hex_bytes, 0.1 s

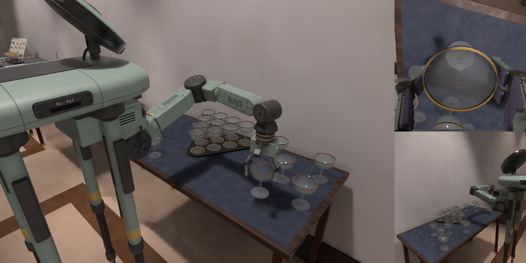R 220 560 778, 0 100 0, -85 0 52, 87. Base. Camera 714, -1 44 90, 100 3 0

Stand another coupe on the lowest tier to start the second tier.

7218B17BD7ED7F47D05B5800800800
